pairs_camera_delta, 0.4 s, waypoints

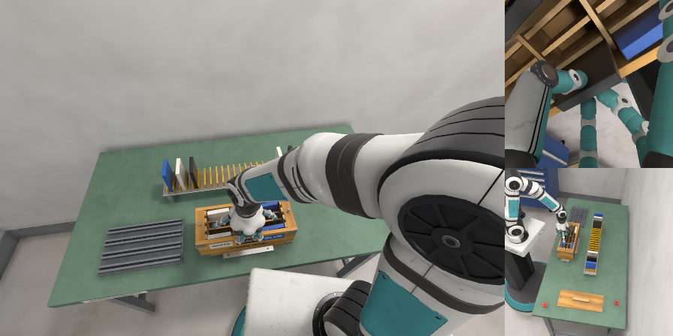R -15 199 714, 0 61 79, 16 78 -61, 17, tips 0 -16 144, 95 -31 143, 10 12 143, -10 13 144, -99 -32 140. Base. Camera 826, 0 -62 -79

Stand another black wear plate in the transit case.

position x=+1 y=-3 z=-2 rotation rx=-0.1 ry=+0.1 rz=+0.0 grip=-17 thumb thumb_x=+0 thumb_y=+10 thumb_z=-6 index index_x=-6 index_y=+2 index_z=+3 middle middle_x=-4 middle_y=-6 middle_z=-3 ring ring_x=+4 ring_y=-5 ring_z=-3 little little_x=+0 little_y=+0 little_z=+0 | base forward=+0 left=+0 turn_left=+0.0
